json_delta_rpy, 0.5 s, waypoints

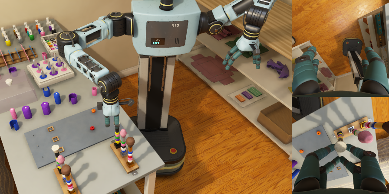R 510 -273 169, 0 -1 -100, 100 6 0, 19, tips 19 -17 130, 19 18 130, -19 3 131, -19 -6 130. L 386 277 361, 0 0 -100, 0 -100 0, 112, tips 19 66 131, 19 -66 131, -19 -66 131, -19 66 131. Base. Camera 1333 -246 1076, -73 10 -68, 10 99 4

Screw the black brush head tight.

{"right": {"position": {"x": -7.1, "y": 0.7, "z": 0.2}, "rotation": {"roll": 0.0, "pitch": 0.0, "yaw": -19.8}, "grip": 0.04, "thumb": {"thumb_x": 0.0, "thumb_y": 27.0, "thumb_z": -14.0}, "index": {"index_x": 0.0, "index_y": -41.0, "index_z": -27.0}, "middle": {"middle_x": 0.0, "middle_y": -38.0, "middle_z": -33.0}, "ring": {"ring_x": 0.0, "ring_y": 37.0, "ring_z": -31.0}}, "left": {"position": {"x": -0.2, "y": 0.1, "z": 0.0}}, "base": {"forward": 0.0, "left": -0.1, "turn_left": 0.0}}
